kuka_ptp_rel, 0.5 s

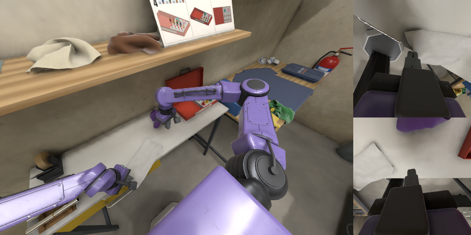R joints 104 63 71 114 -56 -99 70, 461 -257 95, 0 0 -100, 18 -98 0, 0. L joints 106 33 58 128 62 58 -72, 366 30 26, 12 -25 -96, 44 -86 27, 2. Torso joints 732. Base. Head -38 48. Camera 112 -49 616, 53 -41 -74, -62 -79 0

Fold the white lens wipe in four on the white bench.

R: PTP_REL {A1 0.03, A2 -0.05, A3 0.00, A4 0.04, A5 0.01, A6 -0.03, A7 0.10}
L: PTP_REL {A1 0.24, A2 8.35, A3 -3.09, A4 6.60, A5 -7.84, A6 -5.00, A7 2.76}
L: GRIP(54.0)
